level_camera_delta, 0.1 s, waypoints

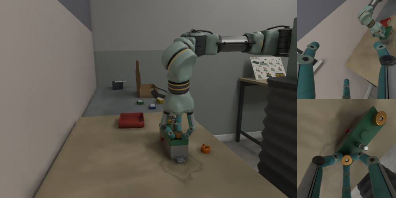R 90 249 581, 4 97 23, 94 -12 32, 24, tips 0 -20 146, 18 11 147, -17 10 146. L 272 12 213, -89 11 44, 46 21 86, 142, tips 0 82 147, 71 -41 147, -71 -41 147. Base. Camera 337, 0 23 97, 100 2 0

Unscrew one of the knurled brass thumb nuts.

R501500501500422500485t500510496i484490492m516492492 L500499501500500500500 B500500500
